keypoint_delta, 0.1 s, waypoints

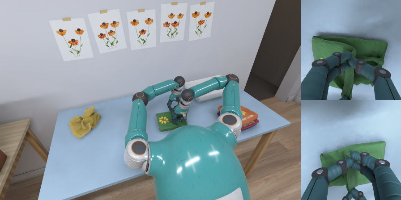R 136 767 763, -18 98 11, -97 -17 -15, 0, tips 0 -3 141, 12 7 144, -12 7 144. L 121 770 890, -15 99 -2, 98 15 15, 0, tips 0 4 141, 12 -7 144, -12 -7 144. Base. Camera 843, -4 60 80, 100 6 0

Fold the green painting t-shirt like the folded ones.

R520513507493498499493497499t500522486i500480490m500480489 L520512506493500499493499499t500478486i500520490m500520489 B500500500
